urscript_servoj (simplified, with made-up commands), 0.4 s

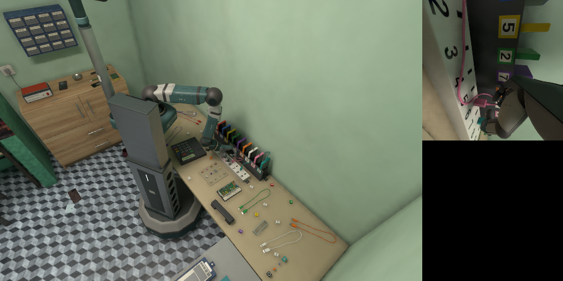R joints 74 79 114 -77 -59, 175 -479 70, -33 -70 -64, 85 -51 11, 12, tips 18 28 107, 17 66 108, 6 43 78. Torso joints 806. Base. Camera -754 -691 1249, 64 26 -73, 39 -92 1
servoj([1.2916, 1.3834, 1.9867, -1.3399, -1.0214])
rq_move(224)
set_thumb([0.018, 0.028, 0.107])
set_index([0.017, 0.066, 0.108])
set_middle([0.006, 0.043, 0.078])
set_torso([0.806])
set_base([0.000, 0.000, 0.0000])

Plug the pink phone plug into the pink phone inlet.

servoj([1.2896, 1.3775, 2.0027, -1.3507, -1.0206])
set_middle([0.006, 0.043, 0.075])
set_base([0.000, 0.000, 0.0002])
